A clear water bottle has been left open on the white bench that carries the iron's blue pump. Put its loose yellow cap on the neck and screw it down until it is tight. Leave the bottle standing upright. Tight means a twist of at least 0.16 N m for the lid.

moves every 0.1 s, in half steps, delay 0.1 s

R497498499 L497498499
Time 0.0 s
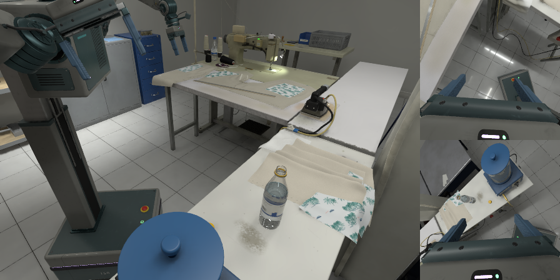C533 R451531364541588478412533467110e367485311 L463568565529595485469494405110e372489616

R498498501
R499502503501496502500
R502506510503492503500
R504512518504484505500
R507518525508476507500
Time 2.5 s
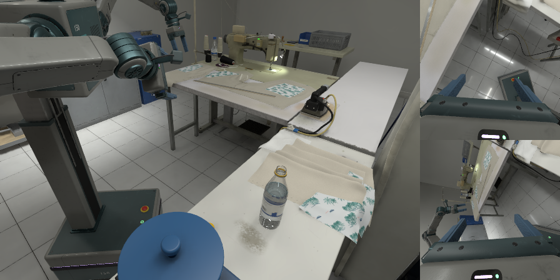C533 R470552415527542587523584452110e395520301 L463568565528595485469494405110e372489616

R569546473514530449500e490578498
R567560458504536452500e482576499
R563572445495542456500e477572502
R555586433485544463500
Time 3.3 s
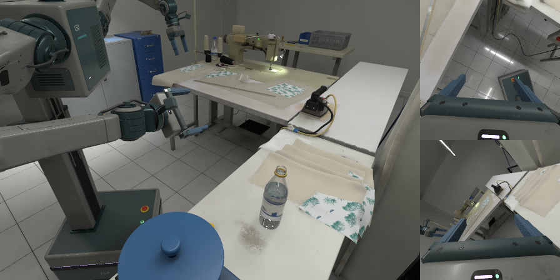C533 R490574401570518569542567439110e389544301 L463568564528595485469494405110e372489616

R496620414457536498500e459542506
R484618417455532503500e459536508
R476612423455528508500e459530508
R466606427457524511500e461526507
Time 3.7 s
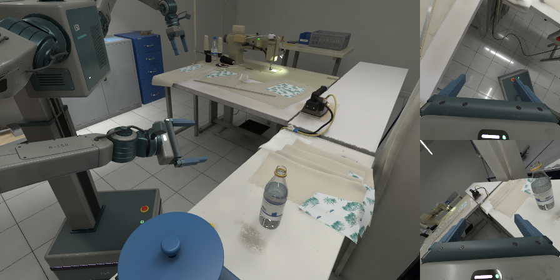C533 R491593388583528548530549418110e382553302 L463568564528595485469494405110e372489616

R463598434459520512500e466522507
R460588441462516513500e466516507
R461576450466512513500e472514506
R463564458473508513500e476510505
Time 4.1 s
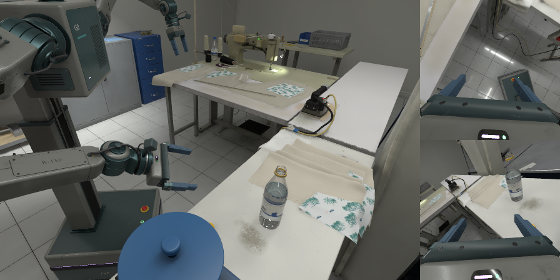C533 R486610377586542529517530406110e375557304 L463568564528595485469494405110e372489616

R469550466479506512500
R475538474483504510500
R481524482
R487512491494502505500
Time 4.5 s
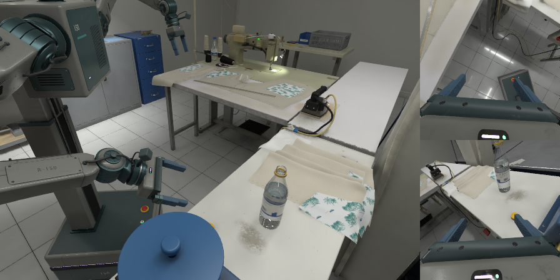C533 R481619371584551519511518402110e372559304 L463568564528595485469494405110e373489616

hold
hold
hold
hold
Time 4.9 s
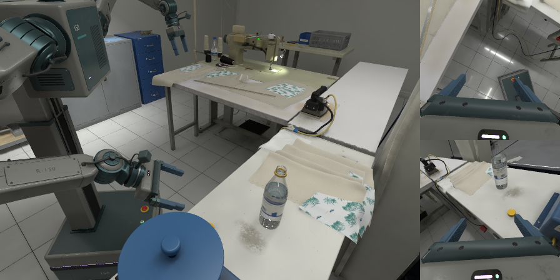C533 R480621370583553517510516402110e371559304 L463568565528595485469494405110e373489616

hold
hold
R497494499
hold
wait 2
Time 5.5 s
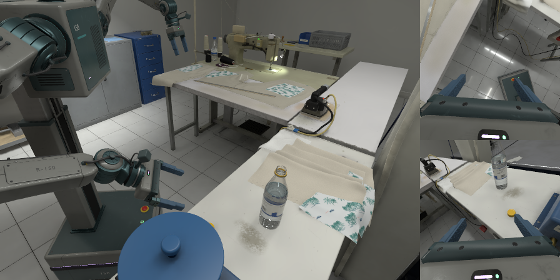C533 R480621370583553517510516402110e372557304 L463568564528595485469494405110e373489616

hold
R510510489496512502460
R523524478494524507460
R533538472492536512460
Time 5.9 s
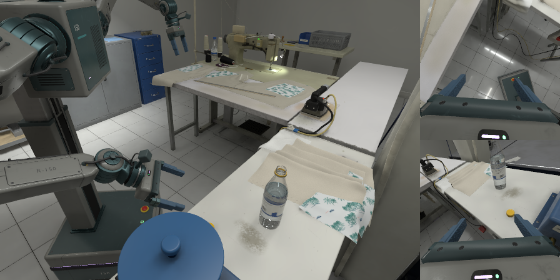C533 R481622368583554514507515401110e371559304 L463568565528595485469494405110e372489616

R539546469490540516500
R540550468489544518461
R543552469489544518500
R546556466489544518500
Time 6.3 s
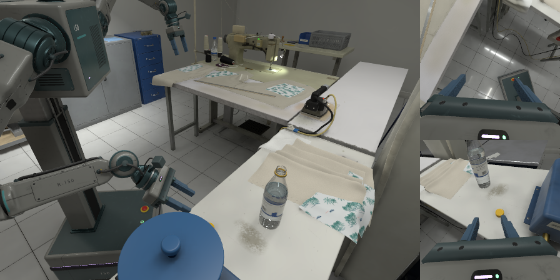C533 R487629363579561492483508402048e364590321 L463568564529595485469494405110e373489616

R550560466490540516500
R549560468492530512500
R547556474495520509500
R540546477
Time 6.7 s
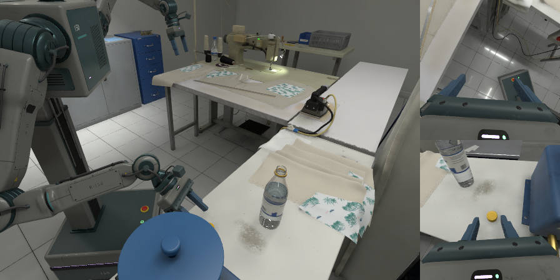C533 R495639357570566473463501407048e371612343 L463568565528595485469494405110e373489616

R532534483
R519520489
hold
hold
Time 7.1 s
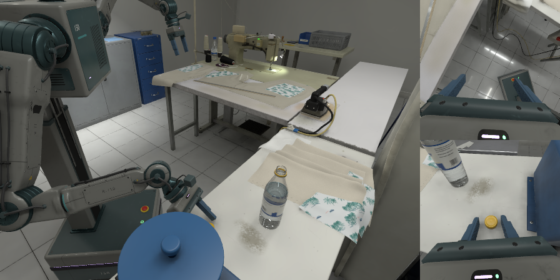C533 R501644355568567471461500408048e376617349 L463568565528595485469494405110e372489616

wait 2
R501498497500500500460
R502498495500500500460
R500498496500500500460
hold
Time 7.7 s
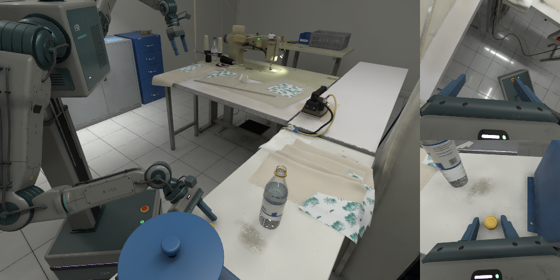C533 R501645355568567471460500408048e376617349 L463568565528595485469494405110e372489616

hold
R499498498499500498469
hold
hold
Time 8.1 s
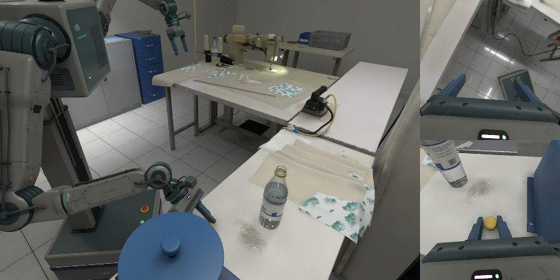C533 R501645354568567471460500408031e376617349 L463568565528595485469494405110e372489616

hold
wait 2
R497494499 L497494499
R497482499e502484499 L497482499e500484500
R497466499e502466499 L497464499e500466500
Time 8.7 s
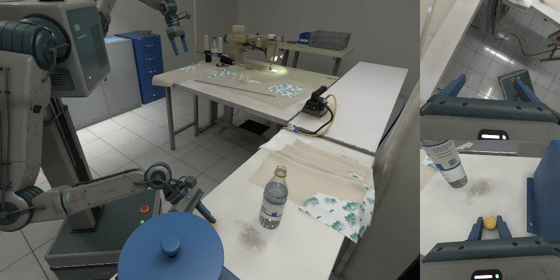C533 R501644354569566470460500408031e376617349 L463568565528595485469494405110e372489616

R499448498e504452498 L497446499e499450498
R497436499e505444496 L497436499e498440496
R500434500e505444496 L497434499e498436496
R500438500e504444498 L497438499e501440497
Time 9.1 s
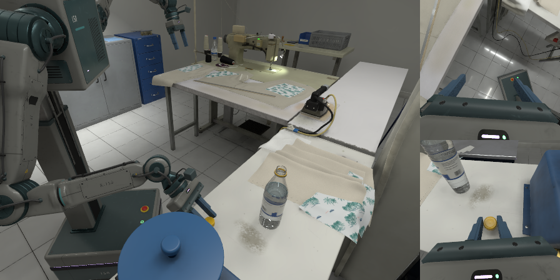C533 R501636354569566470460500408031e376611348 L463560565529595485469494405110e372483616

R499440498e502444499 L497440499e502442499
R497442499e502444499 L497442499e502442499
R497442499e502444499 L497444499e502442499
R497444499e501446502 L497444499e502444499
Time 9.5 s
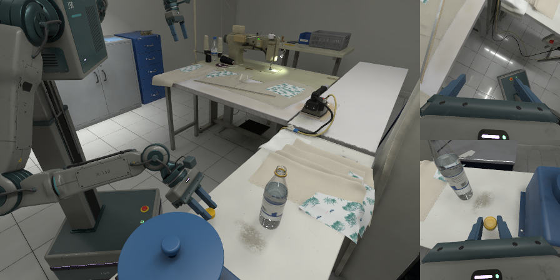C533 R501627354569566470461500408031e376602348 L463550565529595485469494405110e372473616

R497452499e500448504 L497452499e503448503
R499466498e500458509 L497466499e506462504
hold
hold
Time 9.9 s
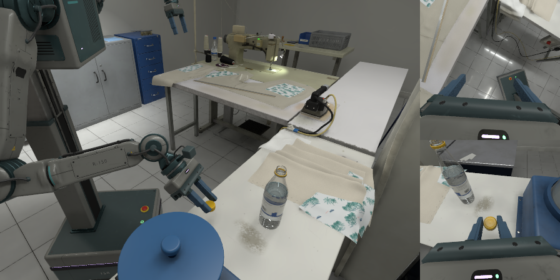C533 R501620354569566470460500408031e376593348 L463543564528595485469494405110e372465616

R498496501
hold
hold
R497492499
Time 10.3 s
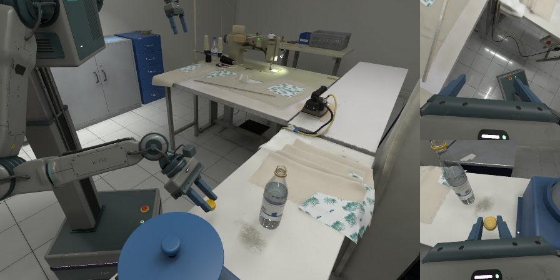C533 R501620354569566470460500408031e376592349 L463543565528595485469494405110e373464616

R497466499503500501500
R500432500
R504394500
R517372503
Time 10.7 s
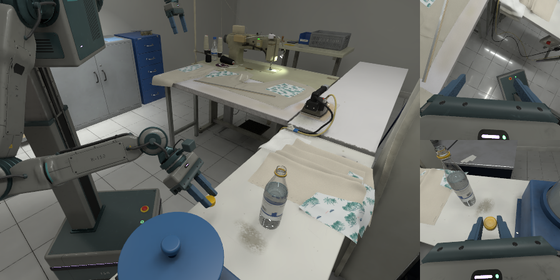C533 R501614354568567471460501408031e377590346 L463543565528595485469494405110e372464616

R553378509
R591398515
R622424521
R635442526
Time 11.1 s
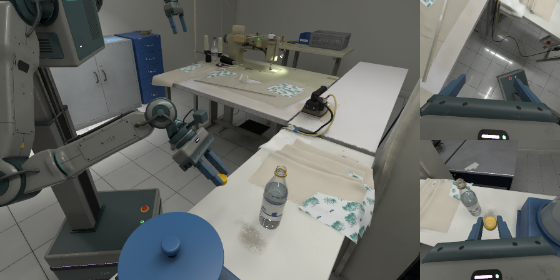C533 R510596356568567471460501408031e389588343 L463543564529595485469494405110e372464616

R626454525
R605464522
R566474514
hold
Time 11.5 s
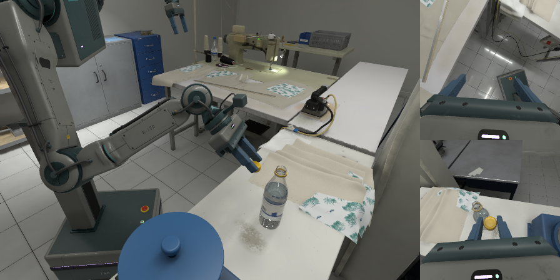C533 R530589359568567471460500408031e411592358 L464543565528595485469494405110e373464616

R509492500
hold
hold
hold
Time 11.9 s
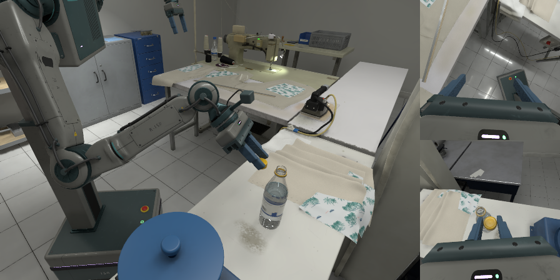C533 R533588360568567471460501408031e416592361 L463543564529595485469494405110e372465616

hold
hold
hold
R497500497
R498500496
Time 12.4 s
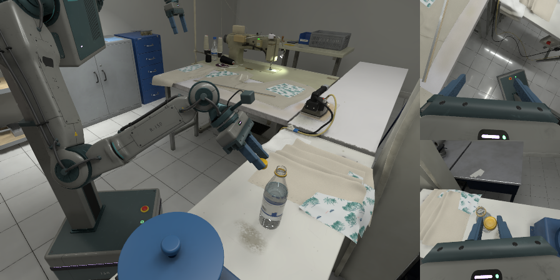C533 R533588360568567471460501408031e416592361 L463543565528595485469494405110e372465616

hold
hold
hold
hold
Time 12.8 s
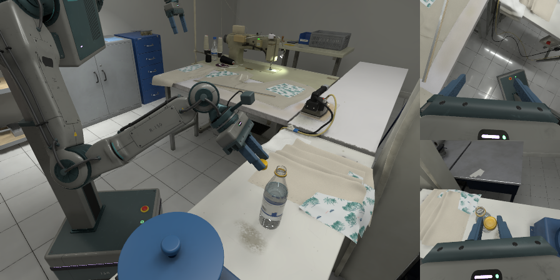C533 R533588359568567471460501408031e416592361 L463543565528595485469494405110e372464616

R514496502
R533498505
R549498506
R556500507
R556500507497500499500
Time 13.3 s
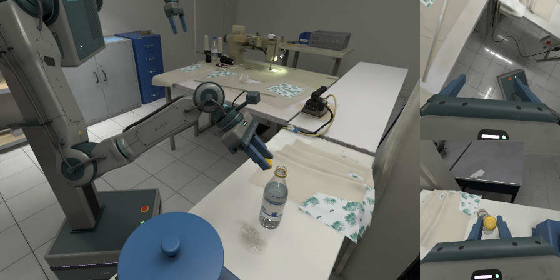C533 R537588360568567471460501408031e420592364 L463543564529595485469494405110e372464616

R552500507
R537506505
R521512503
R509510500
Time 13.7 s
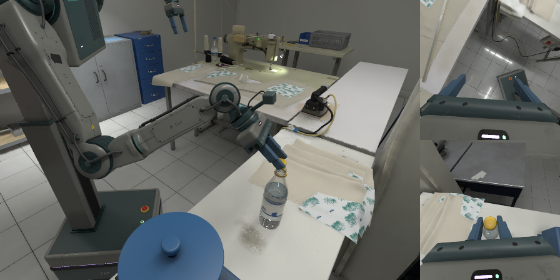C533 R546589361568567470460500408031e427591369 L463543565528595485469494405110e372464616

hold
hold
hold
hold
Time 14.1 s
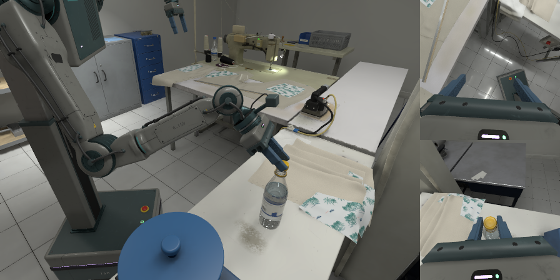C533 R547590361568567470460499408031e427591370 L463543565529595485469494405110e372465616

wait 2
R499500498
R499504498
R497508499
R497512499
R497512499
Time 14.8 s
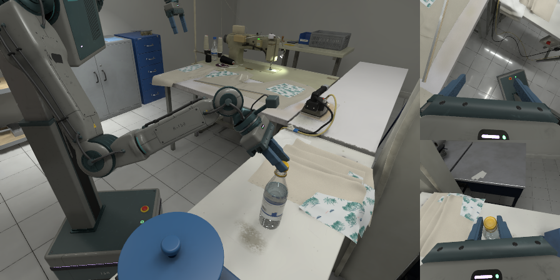C533 R547591361568567470460500408031e427591371 L463543565528595485469494405110e372464616

R497512499
R497512499
R499512498
R499498498
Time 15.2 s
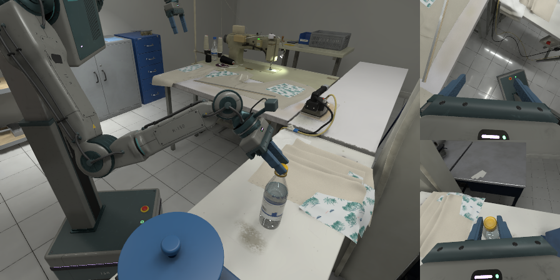C533 R547593361569566470460500408031e426591371 L463543565528595485469494405110e372464616

hold
hold
hold
hold
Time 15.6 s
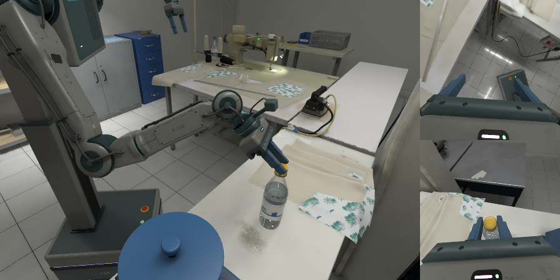C533 R547593361569566470460499408031e426591371 L463543565528595485469494405110e372464616

hold
R497498499500500500519
hold
hold
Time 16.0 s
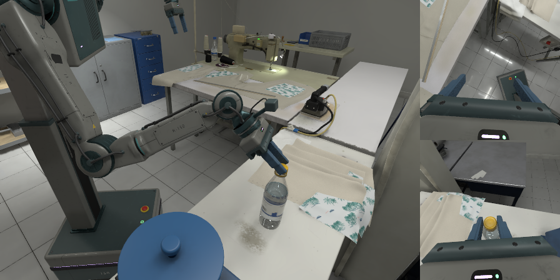C533 R547593361568566470460499408031e426591371 L463543565529595485469494405110e372464616

hold
R499498498503502503500
R499502498515506522500
R497506497531512547500
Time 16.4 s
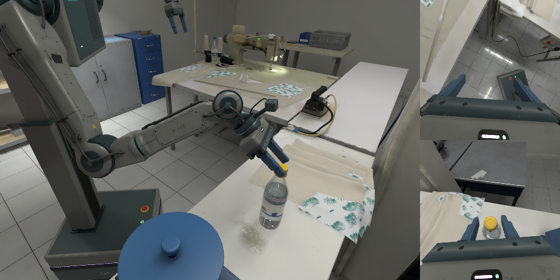C533 R547593361568567470460500408050e427591371 L463543565528595485469494405110e372464616

R496508500544516572500
R494508501553518590500
R491504504550520594500
R487498506545520587500
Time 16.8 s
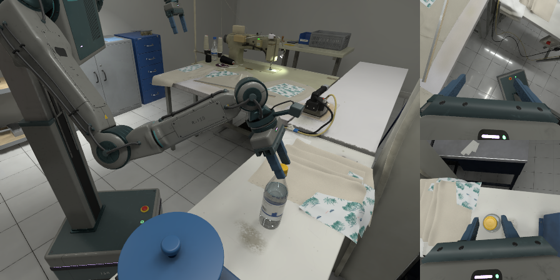C533 R547595361540590482453504412050e442581370 L463543565529595485469494405110e372464616

R485492507530514561500
R489490505518508534500
hold
hold
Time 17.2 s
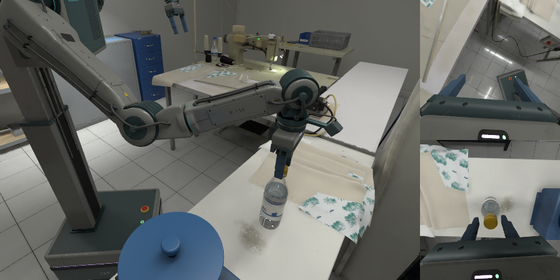C533 R546596362502600499444500417050e458566372 L464543564528595485469494405110e372465616

hold
hold
R499498498500502500460
R496498500500506500460
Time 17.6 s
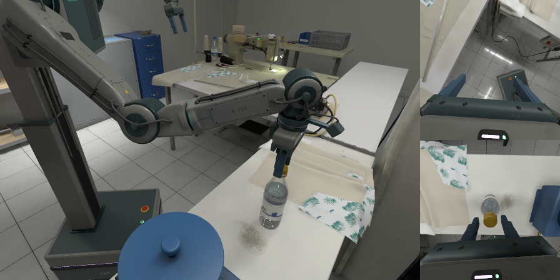C533 R546595362500600500444500417050e459565372 L463543564529595485469494405110e372465616

R495498498500508500460
hold
R497498497500506500500
R497498497500510500462
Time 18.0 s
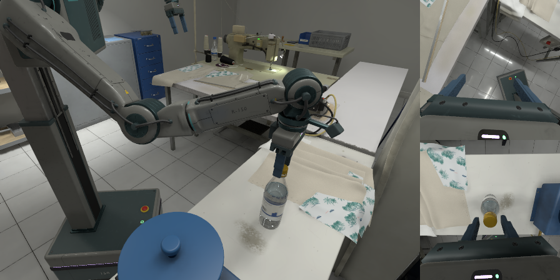C533 R546595362500600500441500419038e459565372 L463543565528595485469494405110e372465616

R498500496500518500500
R498506496500532500500
R498512496500550500500
R498518496498574501500
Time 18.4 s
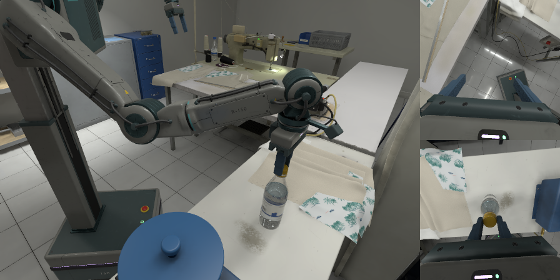C533 R546595362500600501434501425031e459565372 L463543565528595485469494405110e372465616

R498522496498596501500
R498524496499612503500
R498526496501620502500
R498528496501624502500
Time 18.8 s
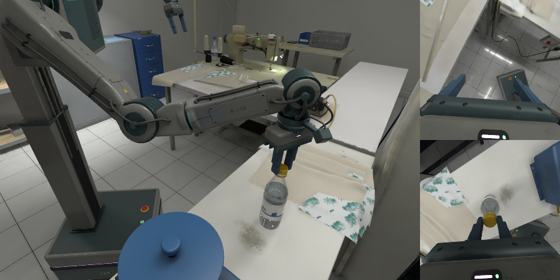C533 R546595362501600500407501463031e459565372 L462543565529595485469494405110e372464616

R497530495501626502500
R497530495501628502500
R497530495501628502500
R497530495501626502500
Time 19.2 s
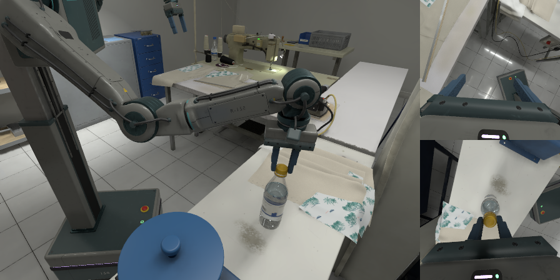C533 R546595362501600500405501530030e459565372 L462543565529595485469494405110e373464616

R497532497502626504500
R497532497502626504500
R497532497502626504500
R497532497502626504500
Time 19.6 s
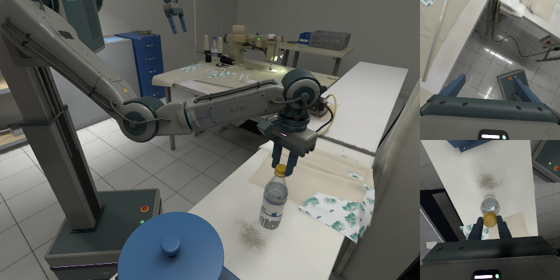C533 R546596362501600500446501584030e459565372 L462543565529595485469494405110e373464616

R497532497501628502500
R497532497501628502500
R495532498503628501500
R495532498503626503500
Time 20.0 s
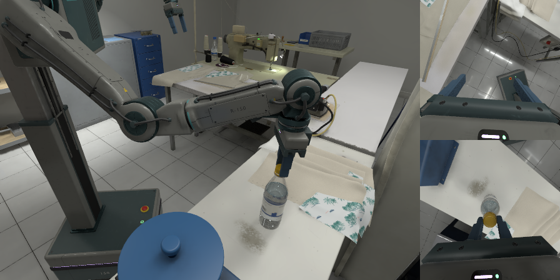C533 R546596362501600499513501599031e459565372 L462543565529595485469494405110e373464616

R495532498503626503500
R497532497502626504500
R497532497502626504500
R497530497502626504500
